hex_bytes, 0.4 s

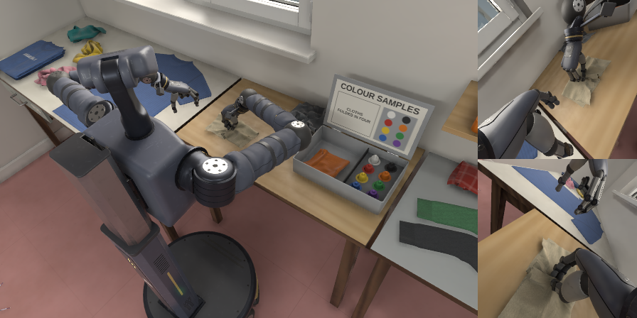R -143 991 1065, -2 100 -1, -75 -1 66, 1, tips 16 42 121, 23 58 124, 6 59 124, -10 40 58, -22 41 53. L -328 892 1113, 1 100 -1, -92 0 -40, 80, tips 14 1 124, 24 -94 126, 7 -94 125, -10 -40 66, -21 -39 60. Base. Camera 1006, -8 75 66, 99 11 0

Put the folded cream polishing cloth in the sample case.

800800800800800800E8A7FE7D381680482281080080C8068018058278077F28228008008008008008002AD800800800800800800800800800800800800800800800800800800
